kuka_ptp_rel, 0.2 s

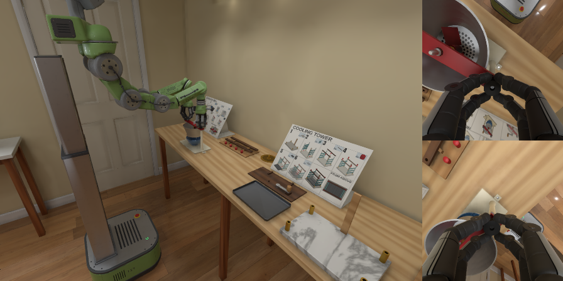R joints -10 27 36 42 132 132 -81, 621 -99 195, 0 0 -100, -72 -69 0, 4, tips 19 -11 146, 18 9 145, -18 10 146, -18 -11 146. L joints -9 32 21 55 127 138 78, 622 113 193, 0 0 -100, -53 85 0, 3, tips 19 10 146, 18 -9 146, -18 -10 145, -18 9 145. Torso joints 816. Base. Camera -45 -1222 668, 51 76 -41, 83 -55 1

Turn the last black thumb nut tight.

R: PTP_REL {A1 -0.06, A2 0.75, A3 -2.21, A4 2.09, A5 -0.78, A6 1.13, A7 15.10}
R: GRIP(0.0)
R: SET_thumb({thumb_x -1.0, thumb_y 0.3, thumb_z 1.1})
R: SET_index({index_x 0.0, index_y -0.3, index_z 0.9})
R: SET_middle({middle_x 0.0, middle_y 0.5, middle_z 0.9})
R: SET_ring({ring_x 0.0, ring_y -1.1, ring_z 1.0})
L: PTP_REL {A1 0.13, A2 -1.17, A3 2.13, A4 -1.03, A5 0.92, A6 -0.78, A7 -14.76}
L: GRIP(0.0)
L: SET_thumb({thumb_x 0.0, thumb_y 1.2, thumb_z 0.9})
L: SET_index({index_x 0.0, index_y -1.1, index_z 1.3})
L: SET_middle({middle_x 0.0, middle_y -2.0, middle_z 2.0})
L: SET_ring({ring_x 0.0, ring_y 1.3, ring_z 1.6})
